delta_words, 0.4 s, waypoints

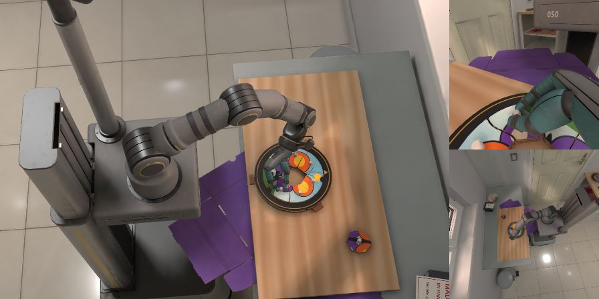R 107 1699 716, 20 67 -72, -97 3 -24, 3, tips 13 27 105, 14 48 106, 5 37 59. Base. Camera 2503, -3 90 44, 100 3 0

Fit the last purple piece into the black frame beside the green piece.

R left 1 up 2 near 1 tipaway 0 open 3t500497500i500503500m500500501 B500500500
